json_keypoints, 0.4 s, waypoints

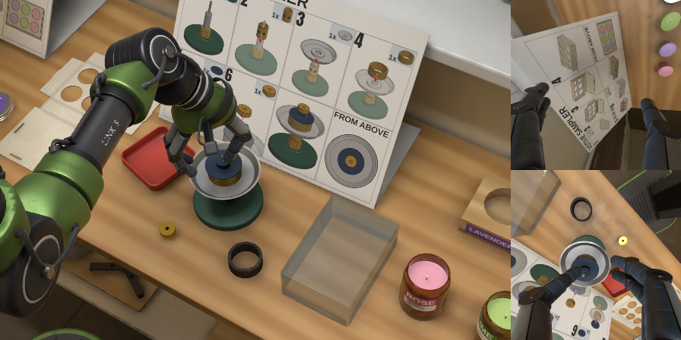R 441 -61 157, -3 1 -100, -90 42 3, 42, tips 0 -29 145, 12 29 146, -12 30 146. L 383 547 280, 35 29 -89, -94 11 -33, 126, tips 0 75 145, 12 -74 147, -12 -74 147. Base. Camera 39 -726 1154, 35 48 -80, 77 -64 -4
{"right": {"points": [444.3, -62.8, 276.7, 469.1, -74.6, 155.9, 413.2, -48.4, 157.6], "thumb": [0.0, -29.4, 144.9], "index": [11.5, 29.1, 146.4], "middle": [-11.5, 29.8, 146.1]}, "left": {"points": [341.4, 512.2, 387.3, 314.3, 554.5, 256.2, 451.4, 538.9, 304.1], "thumb": [0.0, 75.2, 145.4], "index": [11.5, -74.1, 146.5], "middle": [-11.5, -74.1, 146.5]}, "base": [0.0, 0.0, 0.000]}

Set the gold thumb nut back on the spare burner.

{"right": {"points": [386.9, -60.1, 238.6, 393.2, -77.1, 117.2, 372.5, -30.2, 120.4], "thumb": [0.0, -25.4, 145.0], "index": [11.5, 25.4, 146.5], "middle": [-11.5, 26.5, 146.3]}, "left": {"points": [341.7, 512.3, 387.2, 314.7, 554.7, 256.0, 451.8, 539.0, 304.1]}, "base": [0.1, -0.1, 0.000]}
